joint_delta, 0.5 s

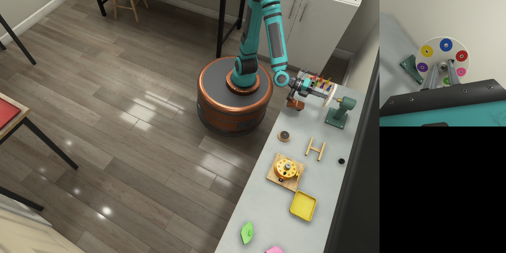R joints 51 -9 136 119 58 -28, 549 -342 937, 100 -6 0, -2 -30 95, 23. Base. Camera 330 -1342 1952, -26 46 -85, 89 45 -3

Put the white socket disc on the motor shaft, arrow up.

R485509490513490494477 B500500500
